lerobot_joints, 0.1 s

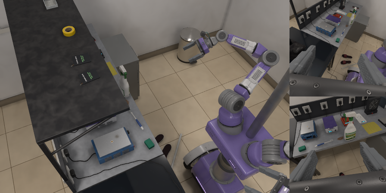R joints -2 -65 -50 115 -17 49 124, 108 -547 407, 86 -20 -47, -18 -98 7, 94. L joints -33 -11 -51 83 34 96 93, 340 274 570, 30 -82 -49, -94 -34 -1, 94. Torso joints 210. Camera 852 386 1497, -26 -55 -80, -90 43 1
{"right_j1.pos": -1.6, "right_j2.pos": -64.9, "right_j3.pos": -49.5, "right_j4.pos": 114.7, "right_j5.pos": -17.2, "right_j6.pos": 49.1, "right_j7.pos": 123.8, "right_grip.pos": 100, "left_j1.pos": -32.6, "left_j2.pos": -10.8, "left_j3.pos": -51.1, "left_j4.pos": 82.8, "left_j5.pos": 33.7, "left_j6.pos": 96.1, "left_j7.pos": 93.0, "left_grip.pos": 100, "t1.pos": 210.2}

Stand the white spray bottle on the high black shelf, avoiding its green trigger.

{"right_j1.pos": -1.4, "right_j2.pos": -58.6, "right_j3.pos": -52.5, "right_j4.pos": 123.2, "right_j5.pos": -20.2, "right_j6.pos": 28.7, "right_j7.pos": 131.7, "right_grip.pos": 100, "left_j1.pos": -32.6, "left_j2.pos": -10.7, "left_j3.pos": -51.3, "left_j4.pos": 82.5, "left_j5.pos": 33.8, "left_j6.pos": 96.3, "left_j7.pos": 93.1, "left_grip.pos": 100, "t1.pos": 209.1}
